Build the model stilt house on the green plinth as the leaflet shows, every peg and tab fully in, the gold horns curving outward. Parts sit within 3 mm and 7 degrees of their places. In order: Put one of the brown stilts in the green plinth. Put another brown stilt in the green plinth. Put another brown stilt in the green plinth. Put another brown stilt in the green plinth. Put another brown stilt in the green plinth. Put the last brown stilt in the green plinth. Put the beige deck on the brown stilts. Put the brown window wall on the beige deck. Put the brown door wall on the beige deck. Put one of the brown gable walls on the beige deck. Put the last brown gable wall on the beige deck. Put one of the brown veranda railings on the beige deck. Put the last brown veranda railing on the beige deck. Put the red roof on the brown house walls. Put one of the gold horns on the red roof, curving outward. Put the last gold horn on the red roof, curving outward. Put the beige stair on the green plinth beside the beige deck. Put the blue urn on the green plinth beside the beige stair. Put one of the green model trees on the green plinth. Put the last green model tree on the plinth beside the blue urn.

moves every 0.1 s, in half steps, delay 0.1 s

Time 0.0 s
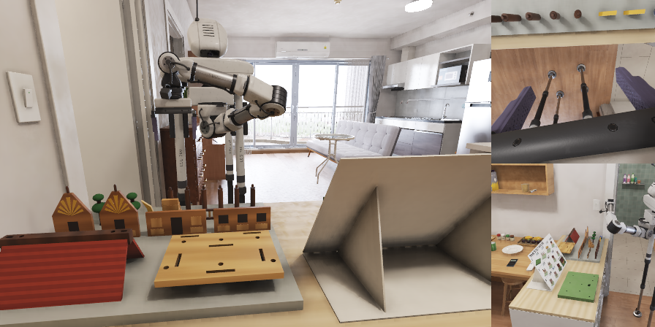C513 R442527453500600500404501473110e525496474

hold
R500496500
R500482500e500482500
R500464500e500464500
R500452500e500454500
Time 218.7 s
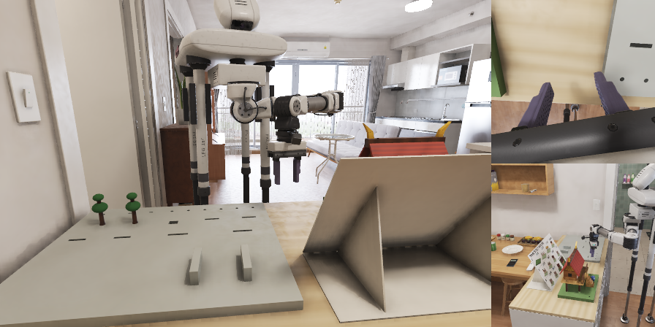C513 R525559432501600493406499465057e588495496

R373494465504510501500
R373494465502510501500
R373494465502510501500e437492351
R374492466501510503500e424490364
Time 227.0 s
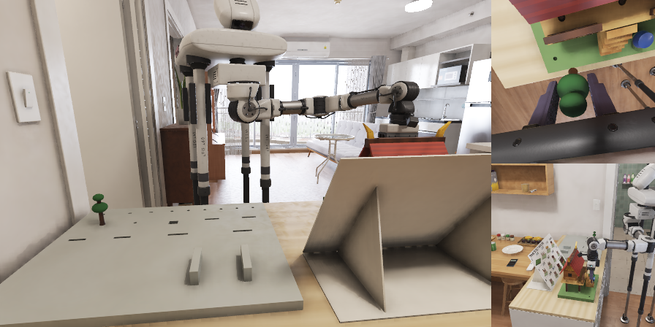C513 R632553456498600500400499492039e585502532

R536576499
R514558496
R503532497
hold
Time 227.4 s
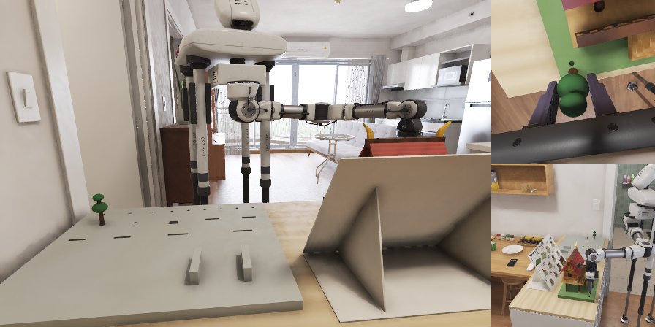C513 R637565456499600500400500492039e585509530

hold
hold
R499502497
R500506494
R501508492
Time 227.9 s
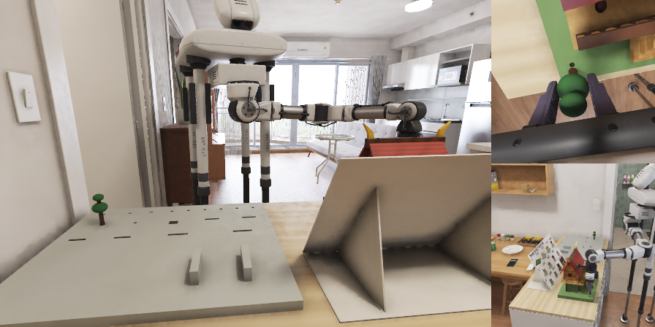C513 R637566456500600500400500492039e585509529

R501508492
R499508496e501498496
R501510498e501498498
R500510500500498500500
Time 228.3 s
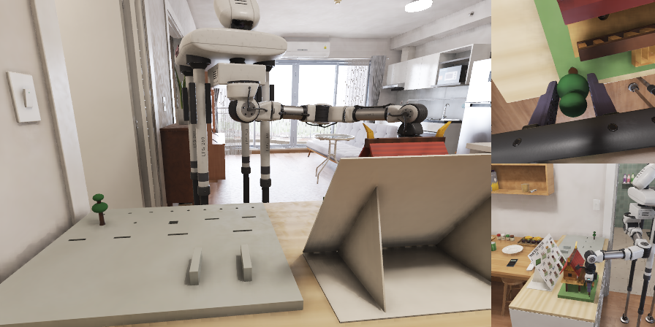C513 R637567455500600501400500492039e585510529

R500512500
R500510500
R500510500
R500512500
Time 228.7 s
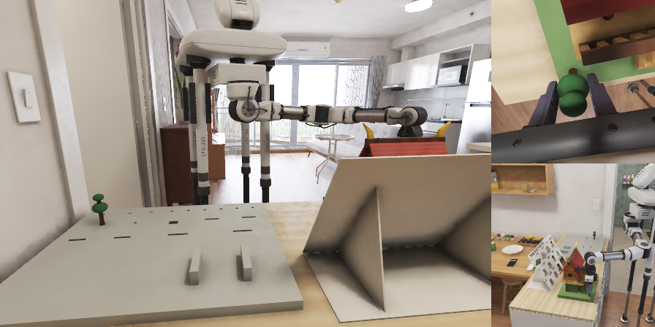C513 R637570455500600501400500491039e585511528

R500512500
hold
hold
R500502500500500500517
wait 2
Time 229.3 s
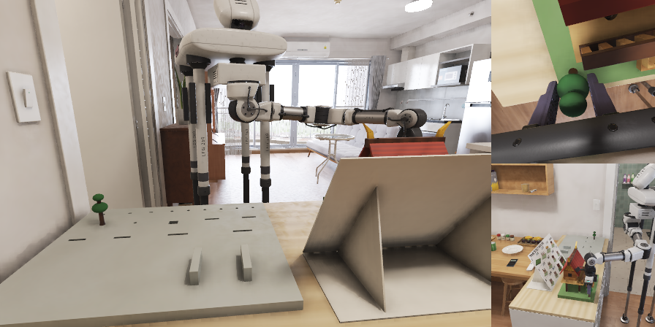C513 R637571455500600500400500491039e585511528

hold
hold
R500500500
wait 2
R500476500
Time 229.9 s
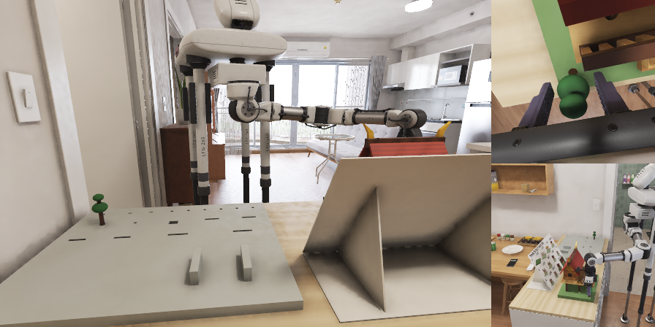C513 R637571455500600501400500491056e585512528

R500448500
R500414500e502456501
R492398498
R457406490e496452513
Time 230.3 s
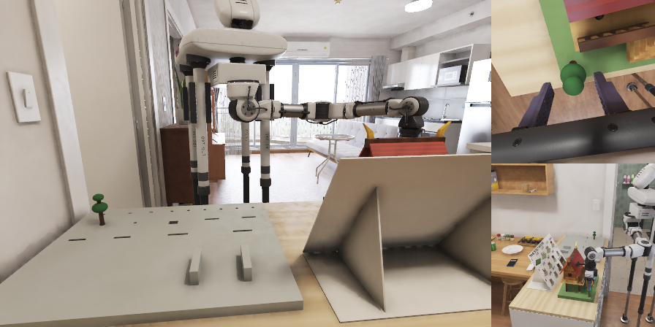C513 R637558455500600500400500491056e585507529

R419434484e492464525
R391464480e491484527
R379486478e493498523
R373502476e493506521
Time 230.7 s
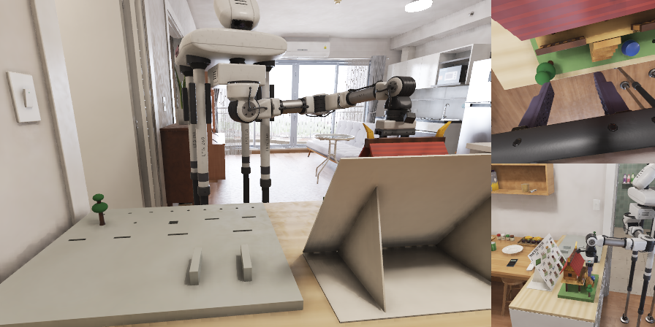C513 R616546451500600501400500491056e584499534

R371504475e496504511
R372504473e500504500
R373506476e502502492
R373504476e506498483
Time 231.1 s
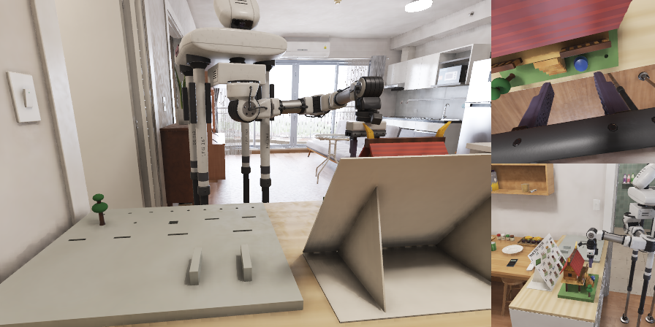C513 R592546446500600500400500491056e583500535

R372502473e509496471
R370504473e512496456
R370504473e515496448
R372502473e515490435
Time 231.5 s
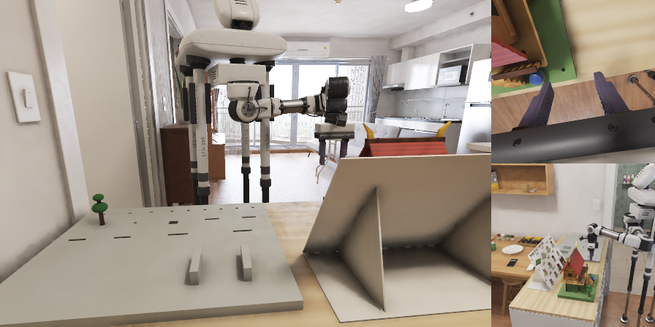C513 R565547441500600501400500491056e585499530

R371504475
R371504475
R372502473
R372502473e501482380
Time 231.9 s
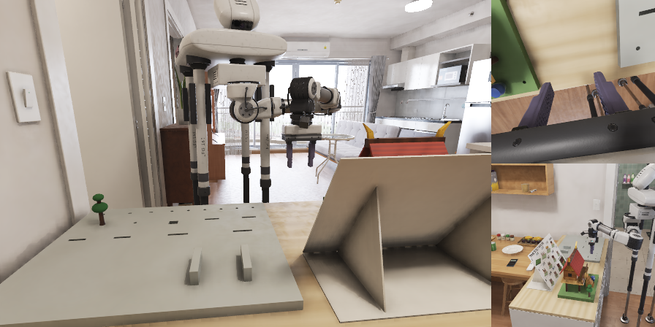C513 R539547436500600500400500491056e588497514

R371504475e489476370
R371504475e479478363
R372502473e464480356
R372500473
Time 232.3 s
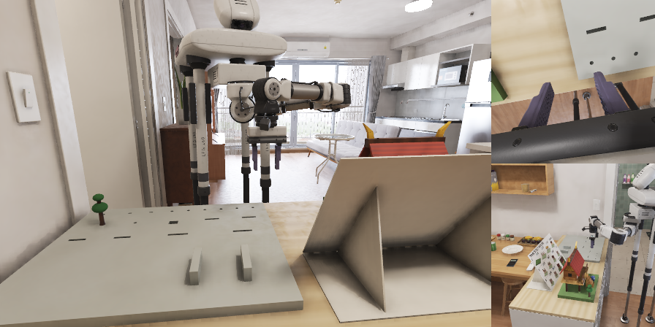C513 R512548431500600501400500491056e586492487

R371502475
R371502475
R372502473e411484371
R371502475e403482383
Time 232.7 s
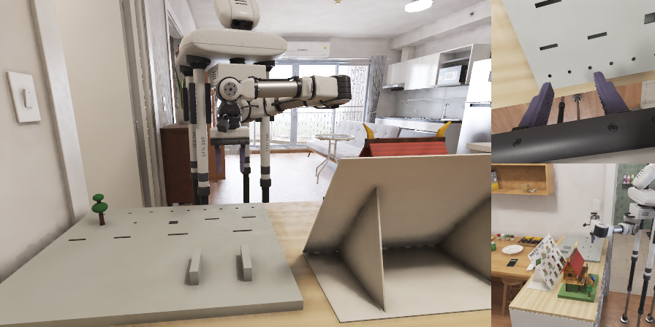C513 R485548426501600501400501491056e573489457

R371502475e394490392
R371502475e386492404
R371502475
R373502476
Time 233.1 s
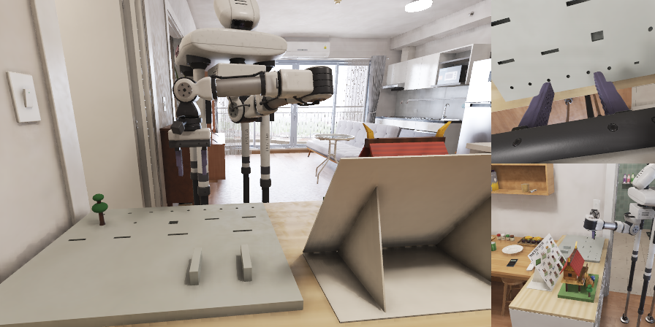C513 R455549420501600501400501491056e544485429

R374500474
R374502474e377500452
R372502473499502502500e378500463
R372500473e379508471
